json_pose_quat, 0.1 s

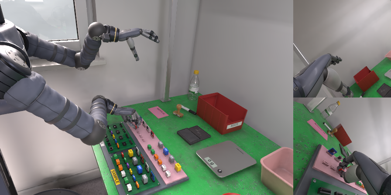R 537 -13 788, 29 -40 -87, 89 -21 40, 0, tips 10 42 122, 24 54 126, 7 59 127, -10 43 56, -22 42 51. L 587 -26 1191, 64 -18 -74, -72 20 -67, 96, tips 15 12 123, 21 -106 124, 4 -106 125, -13 -107 122, -28 -104 102. Base. Camera 164 -823 1421, 42 78 -46, 89 -46 3
{"right": {"position": [0.537, -0.013, 0.788], "rotation": [0.257, 0.777, 0.574, -0.001], "gripper": 0.000, "thumb": [0.010, 0.042, 0.122], "index": [0.024, 0.054, 0.126], "middle": [0.007, 0.059, 0.127], "ring": [-0.010, 0.043, 0.056], "little": [-0.022, 0.042, 0.051]}, "left": {"position": [0.587, -0.026, 1.191], "rotation": [0.215, -0.563, 0.744, -0.287], "gripper": 0.096, "thumb": [0.015, 0.012, 0.123], "index": [0.021, -0.106, 0.124], "middle": [0.004, -0.106, 0.125], "ring": [-0.013, -0.107, 0.122], "little": [-0.028, -0.104, 0.102]}, "base": [0.000, 0.000, 0.000]}

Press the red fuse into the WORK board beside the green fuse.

{"right": {"position": [0.538, -0.012, 0.788], "rotation": [0.258, 0.777, 0.574, -0.001], "thumb": [0.016, 0.052, 0.119], "index": [0.023, 0.048, 0.124], "middle": [0.006, 0.050, 0.123], "little": [-0.022, 0.042, 0.052]}}
